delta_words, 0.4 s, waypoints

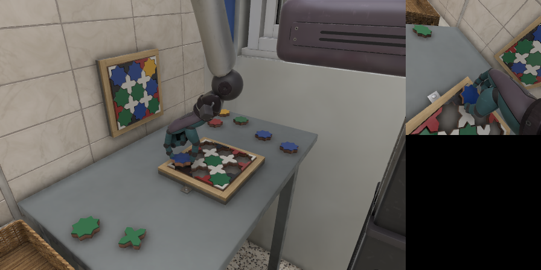R -62 397 629, -3 100 -4, -97 -2 24, 27, tips 15 17 124, 15 74 125, 6 45 63, -10 42 56, -22 42 51. Base. Camera 449, 0 47 89, 100 1 0

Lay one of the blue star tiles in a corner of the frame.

R down 6 tipnear 5 tipleft 4 close 16t501515497i502485497m500499501r500500500l501499501 B499500500
